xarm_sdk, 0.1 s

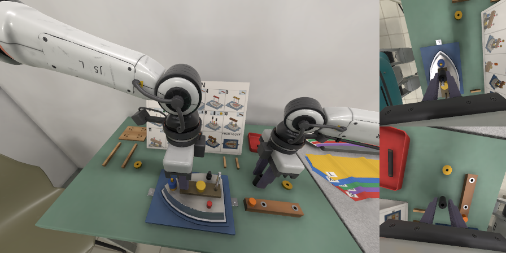R 405 -198 37, 0 0 -100, -100 -1 0, 35. L 332 46 110, 0 0 -100, 100 1 0, 23. Base. Camera 155 10 444, 77 9 -63, 12 -99 0
right.set_servo_cartesian([405.3, -197.7, 36.6, -179.8, 0.1, -89.4])
right.set_gripper_position(232)
left.set_servo_cartesian([332.4, 45.9, 109.6, -180.0, 0.0, 90.6])
left.set_gripper_position(151)
base.move(0.0, 0.0, 0.0)

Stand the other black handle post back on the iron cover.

right.set_servo_cartesian([405.2, -197.8, 36.9, -179.9, 0.0, -89.4])
left.set_servo_cartesian([332.5, 45.8, 105.9, -180.0, 0.0, 90.6])
left.set_gripper_position(0)
